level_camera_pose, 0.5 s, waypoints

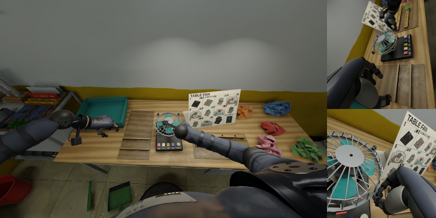R 118 683 357, -5 100 1, 49 2 87, 3, tips 16 34 124, 16 59 124, 7 45 63, -10 43 56, -22 41 51. L -278 533 273, 0 100 0, -84 0 -55, 26, tips 15 -19 125, 15 -75 125, 6 -43 74, -10 -40 66, -22 -39 59. Camera 822, 0 77 64, 100 0 0
R529671339495600501549502587003t500500500i500500500m500500500r500500500l500500500 L430633318500600500416500445026t500500500i500500500m500500500r500500500l500500500

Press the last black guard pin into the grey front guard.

R532666339495600500549502587019t499489500i499512500m500500504r500496503l501497503 L430633319500600500416500445026i501500499m500500499
